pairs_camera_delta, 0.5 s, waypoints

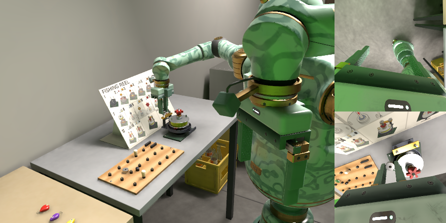R -19 -6 1422, 4 93 37, 64 -31 70, 23. L 152 94 464, 4 92 38, -29 -35 89, 110. Base. Camera 670, -4 -92 -38

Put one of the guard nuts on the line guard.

R: position x=+2 y=-6 z=+30 rotation rx=+0.2 ry=-6.4 rz=-2.9 grip=-12 | L: position x=+0 y=+1 z=+0 | base forward=+0 left=+1 turn_left=+0.0
